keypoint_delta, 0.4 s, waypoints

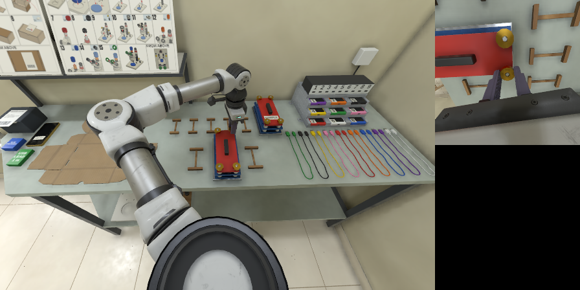R 62 476 491, 0 100 0, -20 0 98, 25. Base. Head 0 50. Camera 566, 0 77 64, 100 0 0

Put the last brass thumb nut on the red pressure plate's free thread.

R499501500469500515533500485 B500500500 E501500
